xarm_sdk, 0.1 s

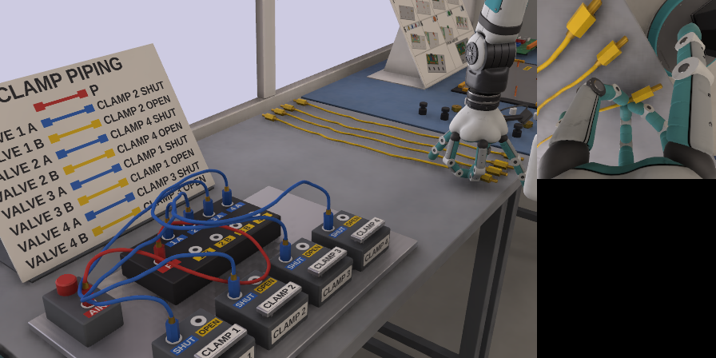R 387 -250 13, 0 0 -100, 3 100 0, 2, tips 0 -8 133, 99 -32 141, 5 8 133, -6 7 133, -100 -33 139. Base. Camera -2 843 558, 57 -69 -45, -77 -64 -1
arm.set_servo_cartesian([386.9, -250.0, 13.0, -179.8, 0.3, 178.4])
arm.set_gripper_position(12)
arm.move_thumb(0.0, -8.5, 133.1)
arm.move_index(98.5, -32.1, 140.7)
arm.move_middle(5.1, 7.9, 132.7)
arm.move_ring(-6.4, 7.1, 133.3)
arm.move_little(-100.4, -32.6, 139.1)
base.move(0.0, 0.0, 0.0)

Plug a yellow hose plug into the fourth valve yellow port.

arm.set_servo_cartesian([387.7, -249.7, 22.6, -179.8, 0.2, 178.4])
arm.set_gripper_position(0)
arm.move_thumb(0.0, -3.3, 128.7)
arm.move_index(95.6, -31.2, 142.3)
arm.move_middle(2.1, 3.1, 128.8)
arm.move_ring(-1.8, 2.4, 128.7)
arm.move_little(-93.5, -30.6, 143.0)
